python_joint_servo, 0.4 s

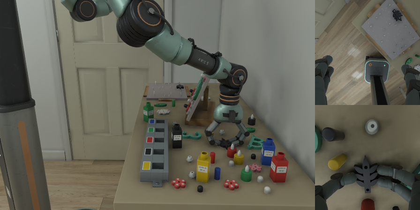R joints 5 31 55 34 -65 19, 385 -509 -1, 0 0 -100, 79 -61 0, 33, tips 0 -27 129, 12 24 130, -12 24 130. L joints 35 -7 80 -6 -115 91, 579 188 287, 0 0 -100, 0 -100 0, 126, tips 0 75 145, 12 -74 147, -12 -74 147. Torso joints 930. Base. Camera -305 -961 420, 62 71 -33, 75 -66 0
right.servo_j([0.093, 0.537, 0.961, 0.590, -1.141, 0.328])
right.gripper.move(0.033)
right.move_thumb(0.000, -0.027, 0.129)
right.move_index(0.012, 0.024, 0.130)
right.move_middle(-0.012, 0.024, 0.130)
left.servo_j([0.613, -0.121, 1.390, -0.110, -2.004, 1.595])
left.gripper.move(0.126)
left.move_thumb(0.000, 0.075, 0.145)
left.move_index(0.012, -0.074, 0.147)
left.move_middle(-0.012, -0.074, 0.147)
torso.move(0.930)
base.move(0.000, 0.000, 0.000)

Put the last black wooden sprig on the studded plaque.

right.servo_j([0.064, 0.557, 1.031, 0.603, -1.177, 0.358])
right.gripper.move(0.018)
right.move_thumb(0.000, -0.023, 0.128)
right.move_index(0.012, 0.020, 0.129)
right.move_middle(-0.012, 0.020, 0.129)
left.servo_j([0.613, -0.122, 1.391, -0.110, -2.005, 1.595])
